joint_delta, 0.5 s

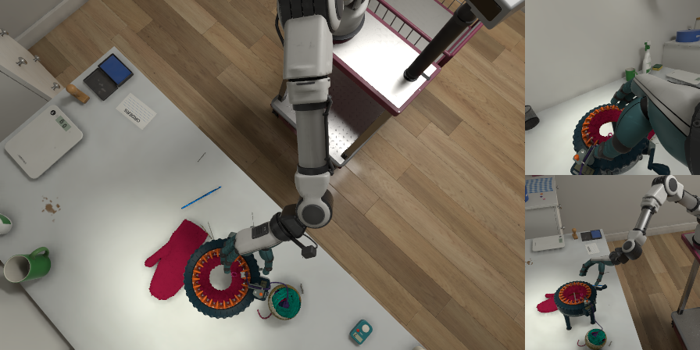R joints -13 47 33 82 80 -55 -22, 1017 242 266, 58 34 -74, 63 -77 14, 77, tips 16 1 124, 21 92 126, 4 93 125, -12 94 122. Camera 937 217 1047, -13 -13 -98, -70 71 0

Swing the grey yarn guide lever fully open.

R516453510546519500497501t500500500i500500500m500500500r500500500
